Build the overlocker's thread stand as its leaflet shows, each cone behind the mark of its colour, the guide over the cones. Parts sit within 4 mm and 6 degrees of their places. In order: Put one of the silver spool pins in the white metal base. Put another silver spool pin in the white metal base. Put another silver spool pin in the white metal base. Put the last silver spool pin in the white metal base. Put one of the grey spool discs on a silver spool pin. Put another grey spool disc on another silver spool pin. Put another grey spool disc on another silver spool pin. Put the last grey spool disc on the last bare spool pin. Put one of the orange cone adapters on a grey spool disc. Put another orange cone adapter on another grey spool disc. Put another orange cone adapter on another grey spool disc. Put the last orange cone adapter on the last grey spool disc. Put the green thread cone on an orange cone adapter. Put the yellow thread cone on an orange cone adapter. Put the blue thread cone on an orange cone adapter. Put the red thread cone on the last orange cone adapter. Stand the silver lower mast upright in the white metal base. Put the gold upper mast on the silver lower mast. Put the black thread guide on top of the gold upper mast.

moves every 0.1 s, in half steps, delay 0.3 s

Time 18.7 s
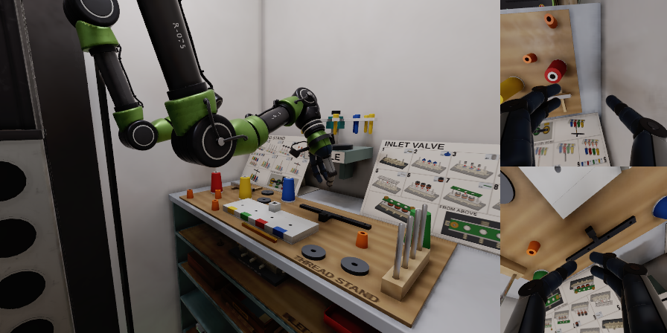C511 R560544423529593521480485597019t500482646i512517646m488517646e480510370 L453530533500599513450488586066t500542646i512459647m488459647e406511453

R520494476498500504500
R543490450496500508500
R571484420491500511500
R588482400489500515500
R602480388486500518500
R607480382483500522500
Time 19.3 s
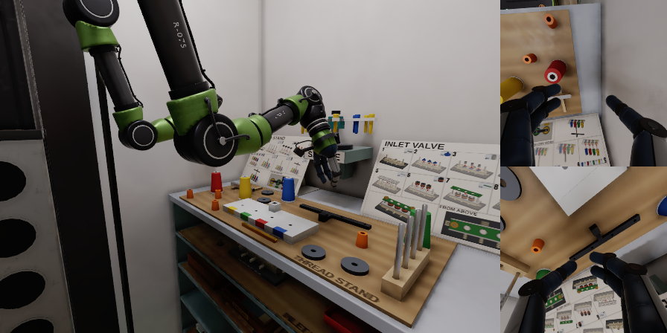C511 R564543419527594520480485597019t500482646i512517646m488517646e481510370 L453530533500599513450489586066t500542646i512459647m488459647e406511453

R610480379481500521500
R609480381479500522500
R602480385481500521500
R592482395484500519500
R576486414488500514500
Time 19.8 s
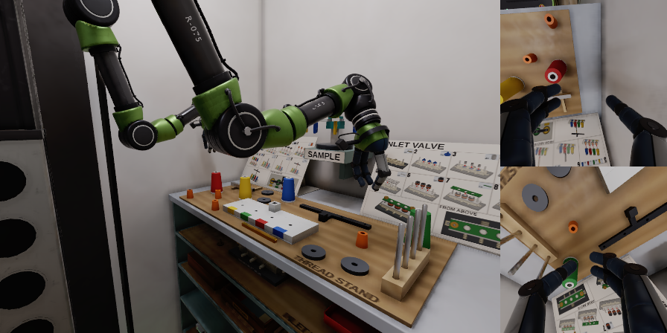C511 R583540397513599510481492598019t500482646i512517646m488517646e496505370 L453530533500599513450489586066t500542646i512459647m488459647e406511453

R560496433490500510500
R537512456
R521526475495500503500
R508524487498500501500
hold
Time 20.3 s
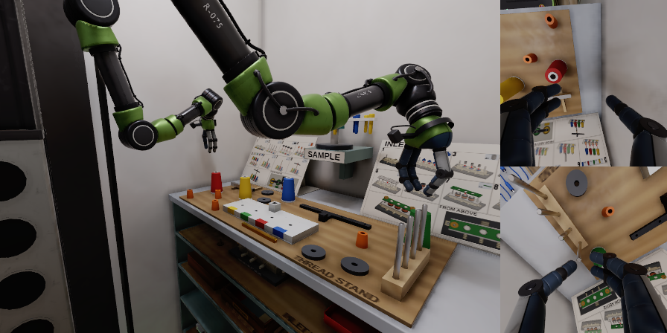C511 R599538378501600501482499598019t500482646i512517646m488517646e513497369 L453530533500599513450488586066t500542646i512459647m488459647e406511453

hold
hold
hold
hold
hold
R497498502
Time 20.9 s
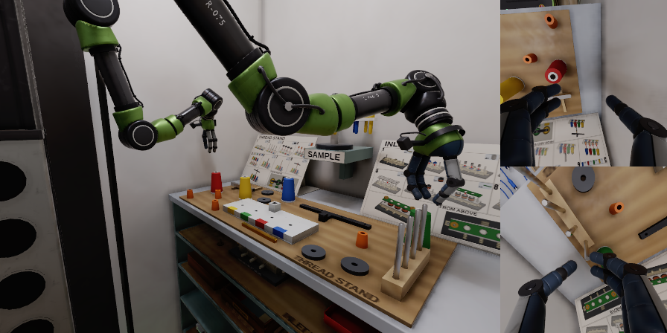C511 R601541376500600500482500598019t500482646i512517646m488517646e516495368 L453530533500599513450488586066t500542646i512459647m488459647e406511453

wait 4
R496508501
R494522502
R494534502
R496540501
R497538500
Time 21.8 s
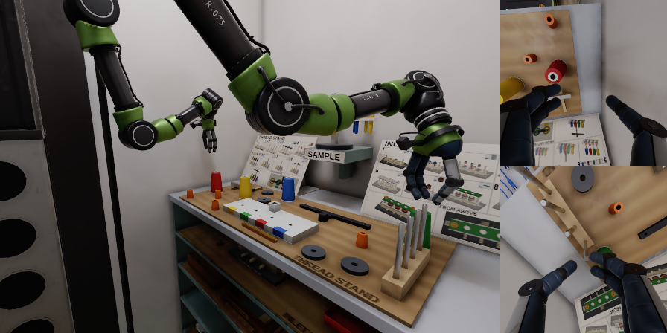C511 R601541376500600500482500598019t500482646i512517646m488517646e515495368 L453530533500599513450488586066t500542646i512459647m488459647e406511453

R497530500
R497520500
hold
hold
hold
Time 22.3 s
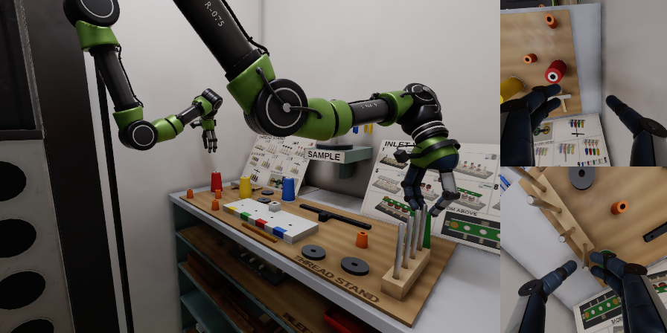C511 R601549376500600500482500598019t500482646i512517646m488517646e515496368 L453530533500599513450488586066t500542646i512459647m488459647e406511453

hold
R498498497t500505500i500496500m500496500
R499500496503502500500
Rt500505500i500496500m500496500
Rt500506500i500496500m500496500
R499500498500500500500t500505500i500496500m500496500
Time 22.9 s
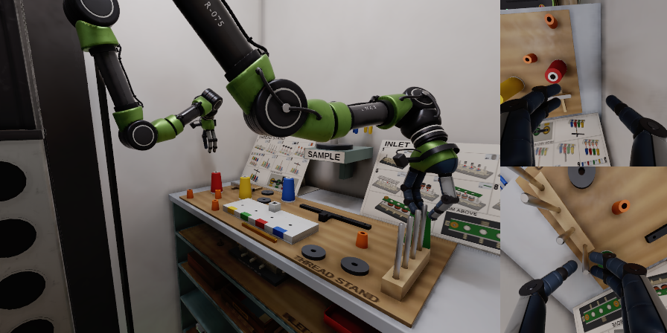C511 R601550376500600500482500598015t500484646i512516646m488516646e515496368 L453530533500599513450488586066t500542646i512459647m488459647e406511453

Rt500506500i500496500m500496500
Rt500506500i500496500m500496500
Rt500504500i500496500m500496500
Rt500501500i500495500m500495500
Rt500502499i500497500m500497500
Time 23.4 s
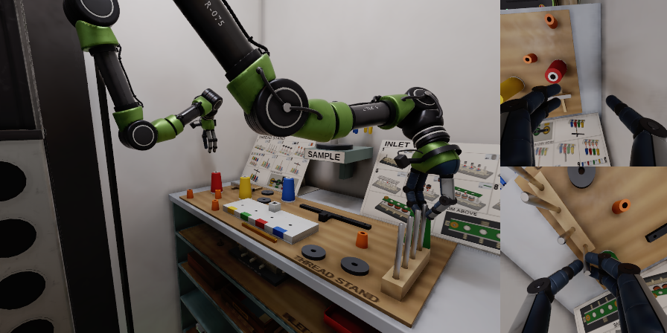C511 R601551376500600501482499598002t500492646i512510646m488510646e515495368 L453530533500599513450488586066t500542646i512459647m488459647e406511453

Rt500505498i500498499m500498499
Rt500508497i500497498m500497498
Rt500507497
R497494500t500506497i500497498m500496498
R497482500i500497499m500497499
R497470500t500504498
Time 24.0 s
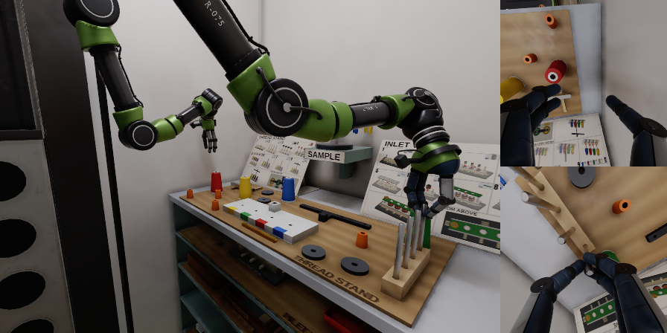C511 R601551376500600501482499598000t500495645i512507646m488507646e515495368 L453530533500599513450488586066t500542646i512459647m488459647e406511453

R497458500
R496454498
R491452501500498500500
R480456507500494500500
R461464518500486500500
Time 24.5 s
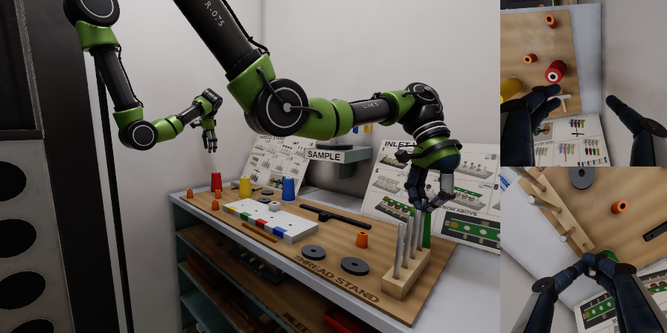C511 R601547376500600501482499598000t500498644i512506646m488506646e515495368 L453530533500599513450488586066t500542646i512459647m488459647e406511453

R438474530500478500500
R411482544500468500500
R387488556500460500500
R370490566500452500500
R359492571500448500500
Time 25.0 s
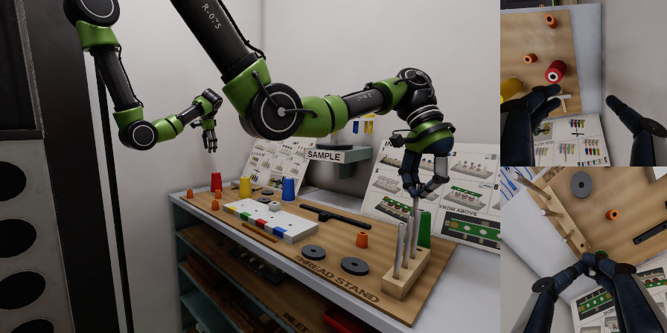C511 R597539378500600501476499597000t500498644i512506646m488506646e511498368 L453530533499599513450488586066t500542646i512459647m488459647e406511453

R356492573500446500500
R354494575500444500500
R357494575500444500500
R357494575498444501500
R364496575500446503500
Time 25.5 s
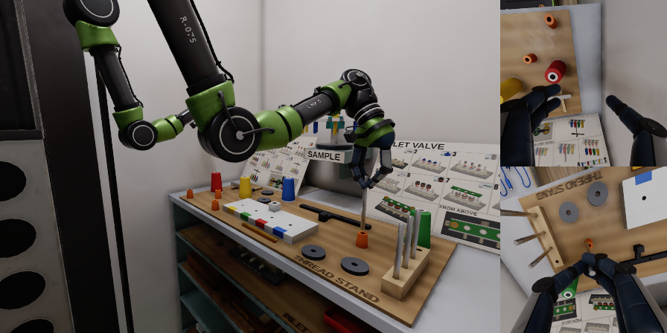C511 R573538391501600500448500585000t500498644i512506646m488506646e490508367 L453530533500599513450488586066t500542646i512459647m488459647e406511453

R374500571500450503500
R394506561501458502500
R417514549501466502500
R446524534501476502500
R466532522501486502500
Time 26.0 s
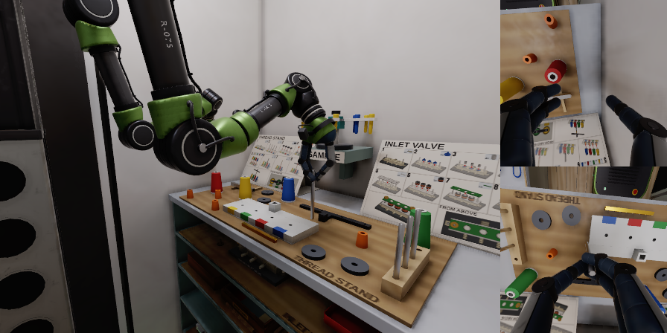C511 R546537407501600499420501560000t500498644i512506646m488506646e473512363 L453530533500599513450488586066t500542646i512459647m488459647e406511453

R483526510
R492516503
hold
hold
hold
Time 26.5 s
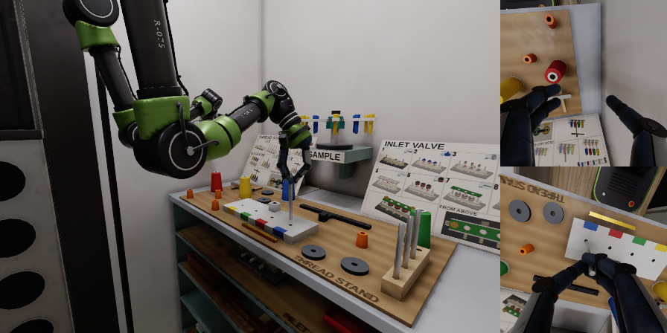C511 R534541415500600500411500546000t500498644i512506646m488506646e467513359 L453530533500599513450488586066t500542646i512459647m488459647e406511453

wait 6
R500500497
hold
hold
hold
R503506493503500500500
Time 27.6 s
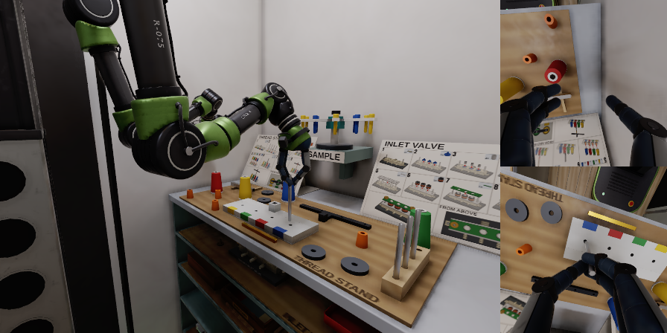C511 R534542415500600500411500546000t500498644i512506646m488506646e467513359 L453530533500599513450489586066t500542646i512459647m488459647e406511453

R505512489504500502500
R505512489
R503506493504500502500
hold
hold
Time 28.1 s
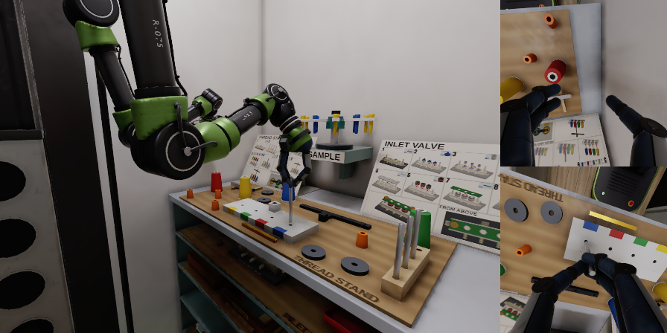C511 R535543414499600501411499546000t500498644i512506646m488506646e467513358 L453530533500599513450489586066t500542646i512459647m488459647e406511453

R499500498
hold
hold
hold
hold
hold
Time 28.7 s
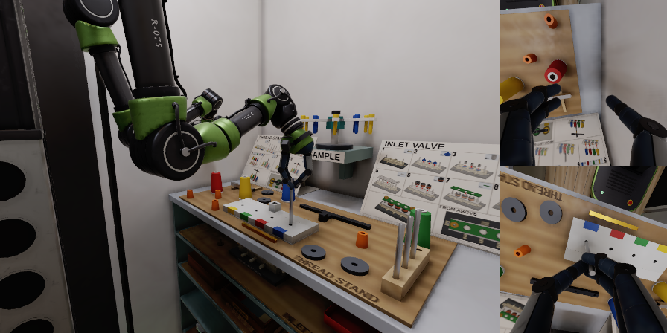C511 R535544413499600502411498546000t500498644i512506646m488506646e466513358 L453530533500599513450488586066t500542646i512459647m488459647e406511453

R498500497
R498502497
R498504497
R499506498
R499508498
R499512498
R499516498
R499522498498500501500
R499526498
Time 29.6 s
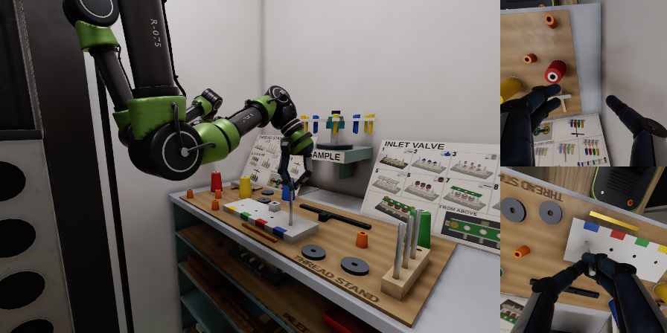C511 R535545413499600502411498546000t500498644i512506646m488506646e466513357 L453530533500599513450488586066t500542646i512459647m488459647e406511453

R499520498
hold
hold
hold
hold
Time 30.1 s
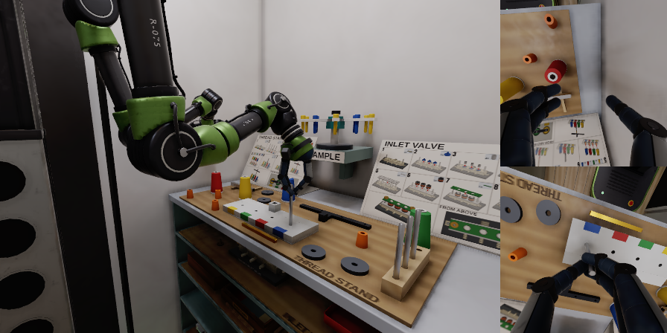C511 R535549413498600502411498546000t500498644i512506646m488506646e465514357 L453530533500599513450488586066t500542646i512459647m488459647e406511453

Rt500502499i500499499m500499499
R497498500t500495500i500504500m500504500
R496498501t500487501i500510500m500509500
R494498502t500484501i500511501m500510501
R494498502t500488501i500510501m500510501
R494498502i500508501m500508501
R494500502i500506501m500506501
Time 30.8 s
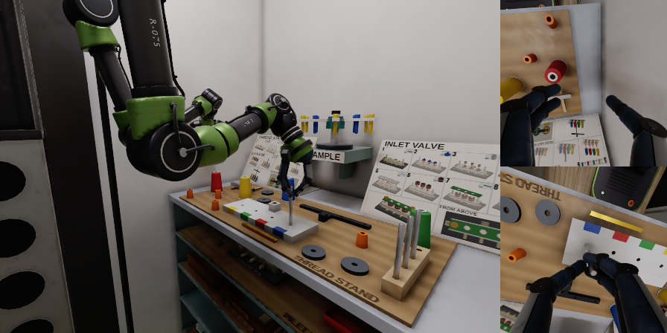C511 R535550413498600502411498546000t500493644i512509646m488509646e465514357 L453530533500599513450488586066t500542646i512459647m488459647e406511453

R493496500i500502500m500502500
R494482499i500499500m500499500
R498466497i500498500m500498500
R504452495i500498500
R507450490
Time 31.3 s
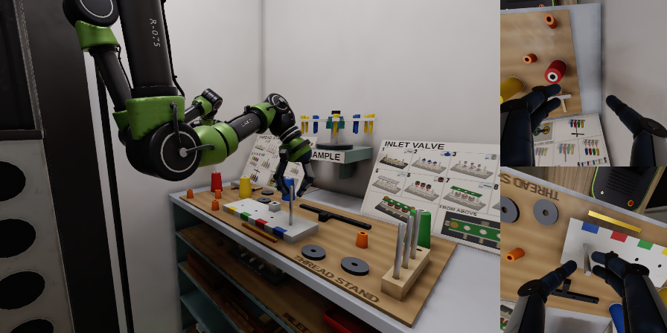C511 R534550414498600502411498546022t500481645i512520647m488520647e465514357 L453530533500599513450488586066t500542646i512459647m488459647e406511453

R520458476
R534470461
R556480438499498498500
R575486419
R591490401
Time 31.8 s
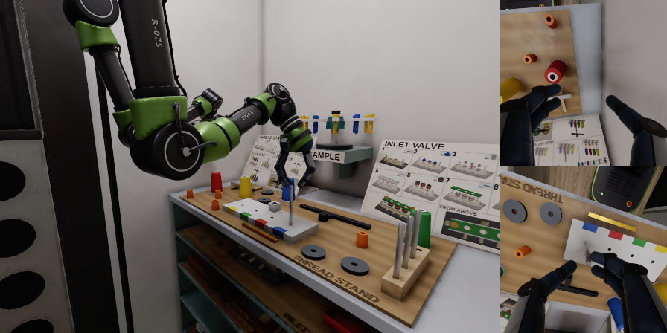C511 R535542413498600502411498546020t500481645i512518647m488518647e466513358 L453530533500599513450489586066t500542646i512459647m488459647e406511453

R602492388
R607492382
R609492378
R609490378498500497500
R609490381
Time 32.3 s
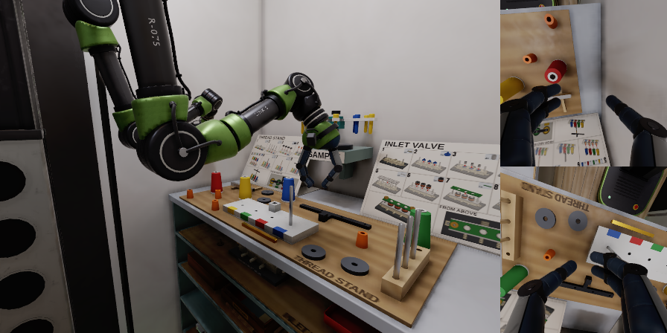C511 R549539397498600501411498545020t500481645i512518647m488518647e468513357 L453530533500599513450489586066t500542646i512459647m488459647e406511453

R603488387
R596490397
R580496413
R563504433498500497500
R540518457
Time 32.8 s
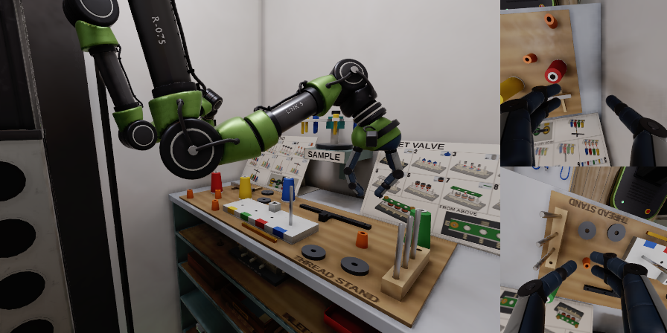C511 R570538374499600501411498545020t500481645i512518647m488518647e478512357 L453530533500599513450489586066t500542646i512459647m488459647e406511453

R523528474
R509526489
hold
hold
hold
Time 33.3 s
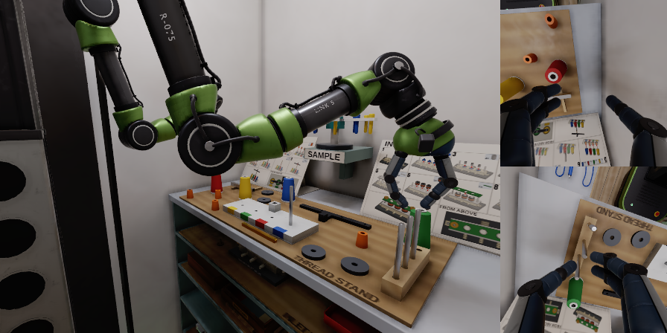C511 R583539360499600500411499545020t500481645i512518647m488518647e486510356 L453530533500599513450488586066t500542646i512459647m488459647e406511453

hold
R497510500
R497522500
R497534500
R497540500
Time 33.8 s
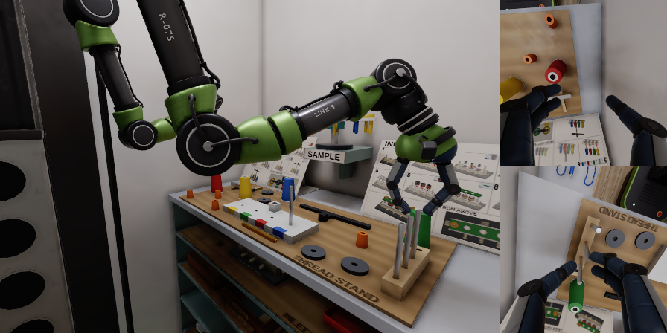C511 R583542360500600500411500545020t500481645i512518647m488518647e485511356 L453530533500599513450488586066t500542646i512459647m488459647e406511453

R497538500
R497532500
hold
R497508500
hold
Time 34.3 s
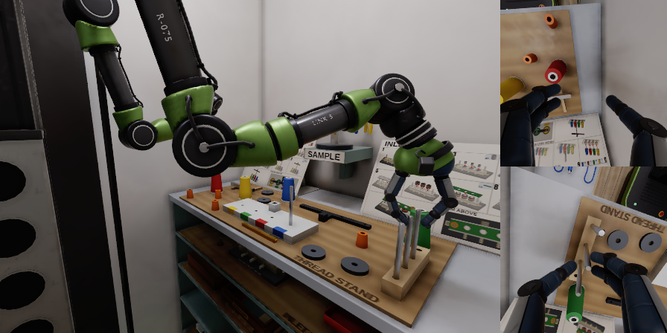C511 R583548360500600500411500545020t500481645i512518647m488518647e484511356 L453530533500599513450488586066t500542646i512459647m488459647e406511453

hold
hold
R498500501t500504500i500496500m500495500
R498500501502500499500t500505500i500495500m500494500
Ri500495500m500494500
R497500500t500505500i500495500m500494500
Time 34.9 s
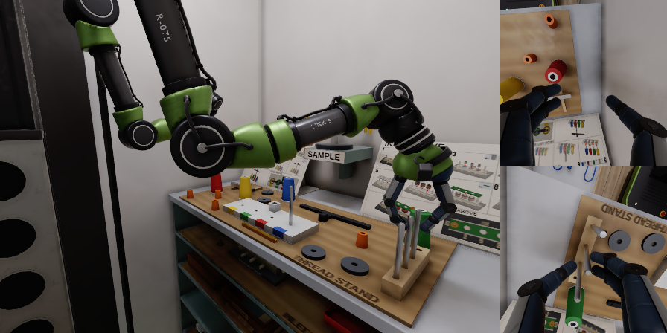C511 R583550360500600500411500545020t500481645i512518647m488518647e483511355 L453530533500599513450488586066t500542646i512459647m488459647e406511453

Rt500505500i500495500m500494500
Rt500505500i500495500m500494500
Rt500505500i500495500m500494499
Rt500505500i500495500
Rt500502499i500498499
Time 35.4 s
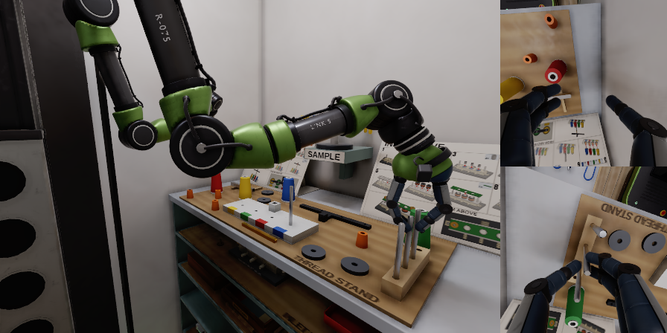C511 R583551360500600501411500545004t500489645i512511647m488509647e483511355 L453530533500599513450488586066t500542646i512459647m488459647e406511453

Rt500504498i500496498m500496498
Rt500503497
Rt500505498i500495498m500495498
hold
R499496498
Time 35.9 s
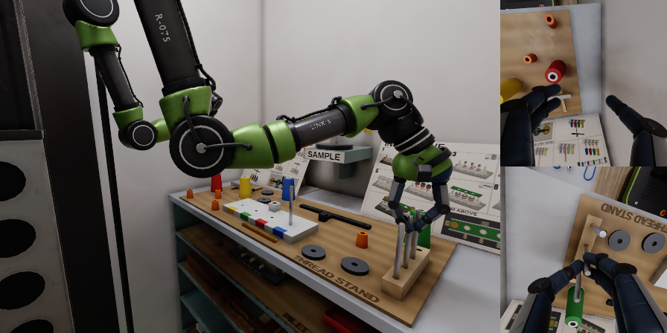C511 R583551360500600501411500545000t500493645i512507647m488505646e483511355 L453530533500599513450488586066t500542646i512459647m488459647e406511453

R499484498
R499470498
R499458498
R496452501
R492450506
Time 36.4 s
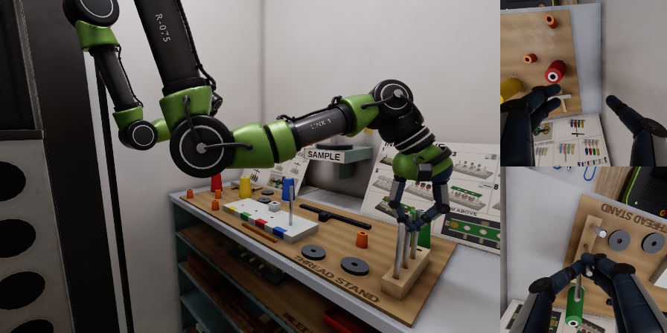C511 R583550360500600501411500545000t500494644i512505646m488503646e483511355 L453530533500599513450488586066t500542646i512459647m488459647e406511453

R482450516500498500500
R463452531502496499500
R444456550503494498500
R423460575502490496500
R408464595502488496500
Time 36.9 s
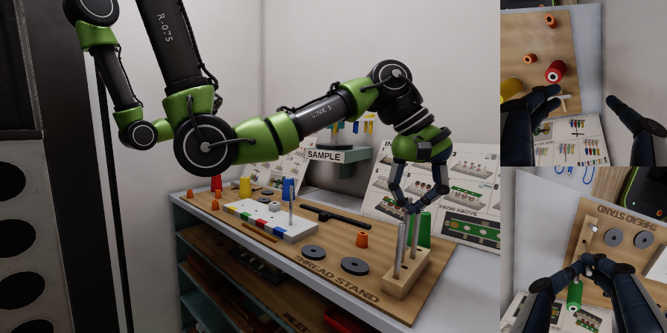C511 R582541362501600501411500545000t500494644i512505646m488503646e484511356 L453530533500599513450488586066t500542646i512459647m488459647e406511453

R400470611502488496500
R397476620502488496500
R399482626502488496500
R401488630500488497500
R403494633500488497500
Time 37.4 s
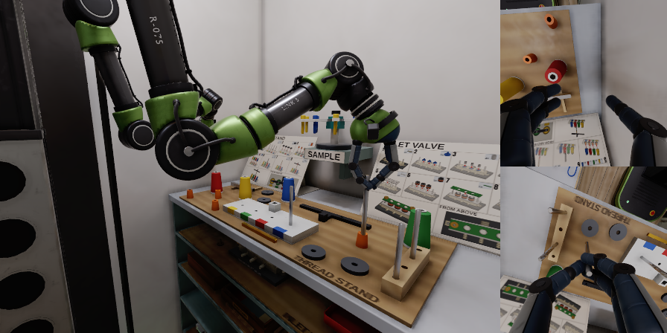C511 R567534378504600502408503539000t500494644i512505646m488503646e475513357 L453530533500599513450488586066t500542646i512459647m488459647e406511453

R403500633500488500500
R400506632500488503500
R397510628498488504500
R390514615499488506500
R389520599497488507500
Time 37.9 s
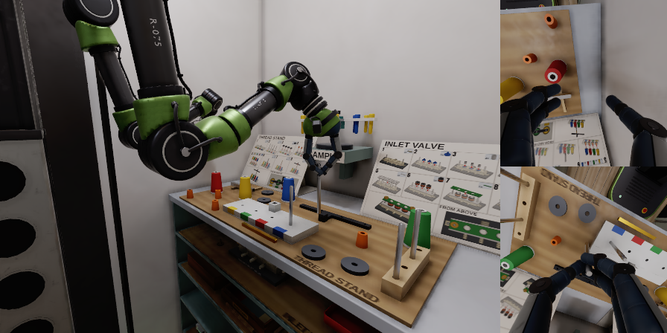C511 R548532405506600502405505531000t500494644i512505646m488503646e469513358 L453530533500599513450488586066t500542646i512459647m488459647e406511453

R397526573499488508500
R414532552499490508500
R439540529
R462544515499496506500
R481534504
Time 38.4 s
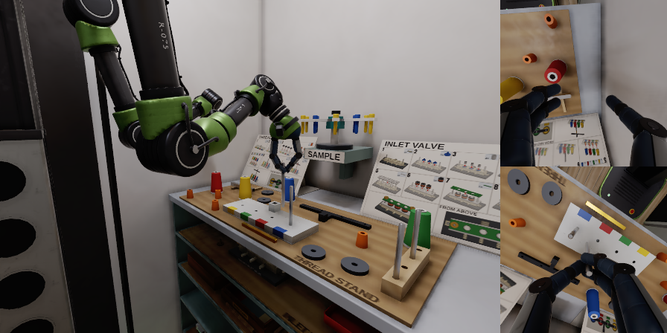C511 R528535426503600500403503523000t500494644i512505646m488503646e468513362 L453530533500599513450488586066t500542646i512459647m488459647e406511453

hold
hold
hold
R499500498
hold
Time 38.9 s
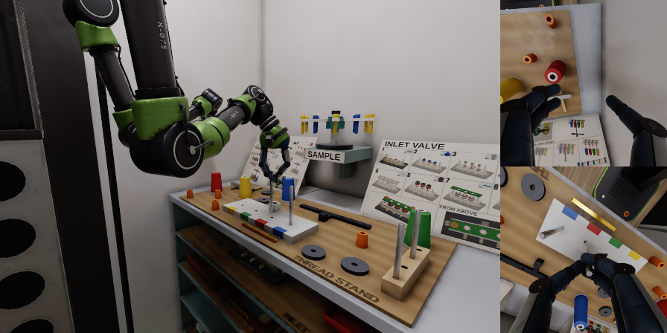C511 R522542429500600500402500521000t500494644i512505646m488503646e466513360 L453530533500599513450488586066t500542646i512459647m488459647e406511453

hold
hold
hold
R502506499
R503512498499500498500
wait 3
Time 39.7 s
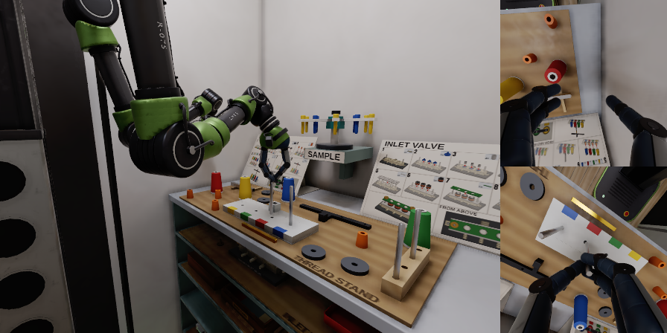C511 R522543429500600500402500521000t500494644i512505646m488503646e466513360 L453530533500599513450489586066t500542646i512459647m488459647e406511453

R499500498
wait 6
R498500497
R498502497
R499504496
R500506497
R500508497
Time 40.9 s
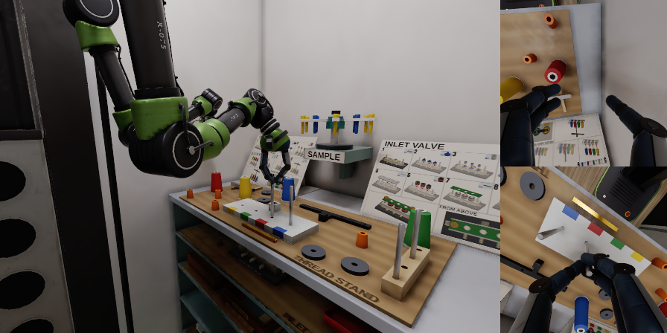C511 R522544429500600499402501521000t500494644i512505646m488503646e466513360 L453530533500599513450489586066t500542646i512459647m488459647e406511453

R499512498
R499516498
R499522498
R499524498
R499518498
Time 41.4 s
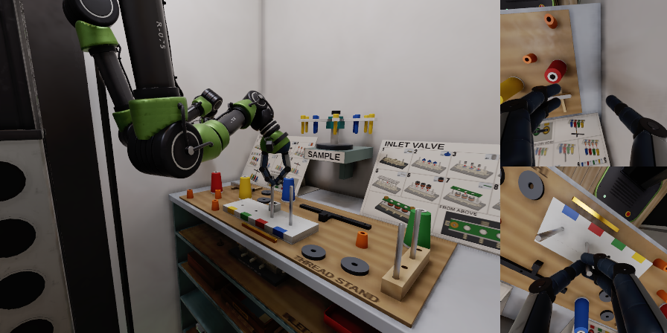C511 R522546429500600499402501521000t500494644i512505646m488503646e465513359 L453530533500599513450489586066t500542646i512459647m488459647e406511453

R499510498
hold
hold
hold
R496500498
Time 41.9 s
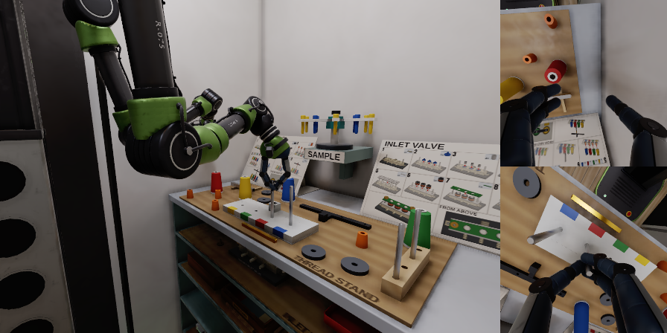C511 R522550429500600499402501521000t500494644i512505646m488503646e465513359 L453530533500599513450489586066t500542646i512459647m488459647e406511453

R494500499t500499500i500502500m500502500
Rt500492501i500508501m500509501
R494498499t500488501i500512501m500514501
R494498499t500489501i500512501m500513501
R493498500i500510500m500512500
R493498500t500497500i500508500m500508500
R494496499i500502500m500502500
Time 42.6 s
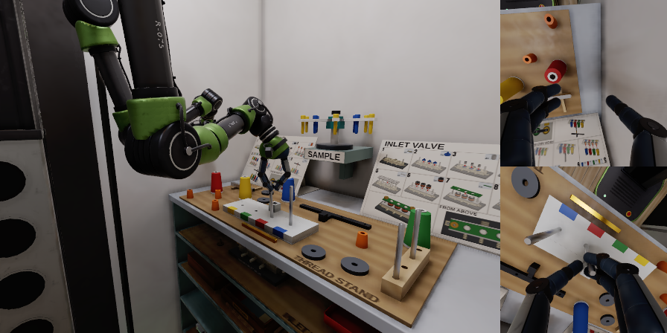C511 R522550429501600499402501521005t500488645i512510646m488509646e465513358 L453530533500599513450489586066t500542646i512459647m488459647e406511453

R494482499i500499500m500499500
R498464497
R502450496m500498500
R510444490
R527450476
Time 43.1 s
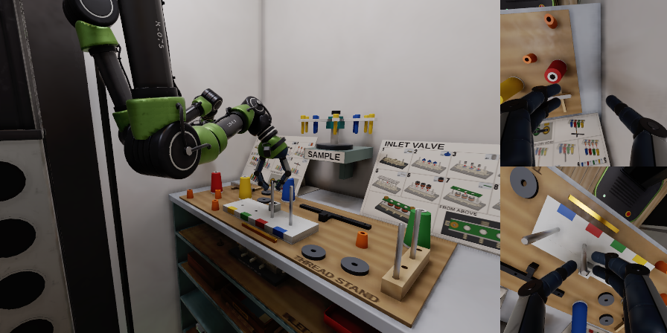C511 R521549429501600499402501521021t500482645i512519646m488519646e465513358 L453530533500599513450489586066t500542646i512459647m488459647e406511453

R547460459
R575470437
R600476419
R616482405
R626486398
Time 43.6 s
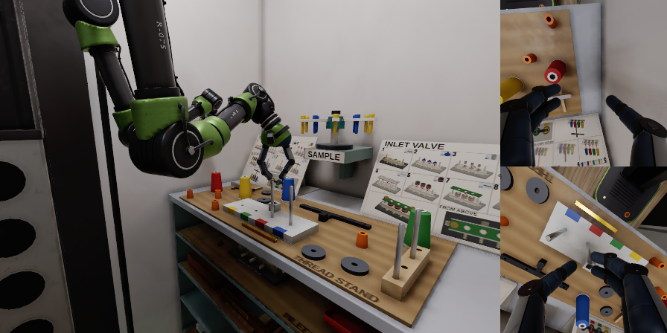C511 R524540426500600499402501521019t500482645i512518646m488518646e466513360 L453530533500599513450489586066t500542646i512459647m488459647e406511453

R631488394
R634490392
R634492392
R634494392
R633496390502500499500
